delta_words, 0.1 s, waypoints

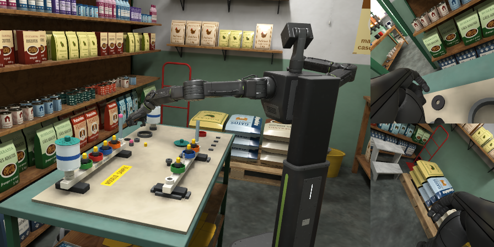R 719 333 2197, 0 100 0, -21 0 98, 43, tips 12 12 104, 20 67 105, 6 67 106, -8 33 56, -18 33 50. L -244 516 1679, -3 99 16, 99 1 15, 32, tips 13 -9 91, 13 -70 92, 5 -37 63, -8 -34 56, -18 -33 51. Base. Camera 598, 1 28 96, 100 -5 0

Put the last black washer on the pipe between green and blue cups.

R down 1 cw 1 close 1t500499500i501500500m500500500r500500500l500500500 L left 24 down 10 near 5 tipaway 1 ccw 7t500500500m501500499r500500500l500500500 B500500499
